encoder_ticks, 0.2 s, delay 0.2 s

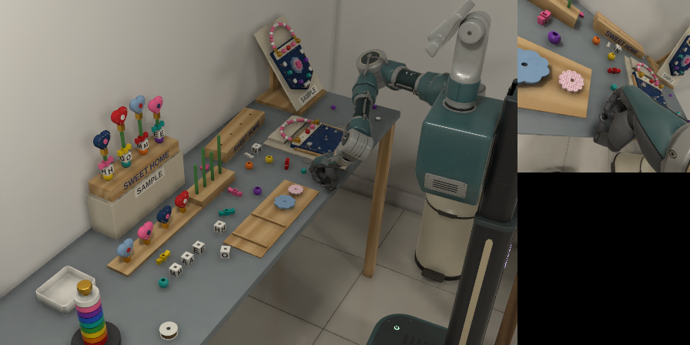R joints 84 29 -111 131 42 -100 130, 405 -43 -2, 0 0 -100, 91 -41 0, 12, tips 18 28 106, 18 66 108, 7 43 74, -10 40 66, -21 39 60. Torso joints 617. Base. Camera -147 1460 1155, 38 -73 -57, -89 -46 0
3005,2381,786,3536,2524,910,3530,12,18,28,106,18,66,108,7,43,74,-10,40,66,-21,39,60,617,0,0,2048

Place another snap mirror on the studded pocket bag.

3005,2381,786,3535,2523,911,3530,4,18,33,106,19,60,108,7,43,74,-10,40,66,-21,39,59,617,0,0,2048
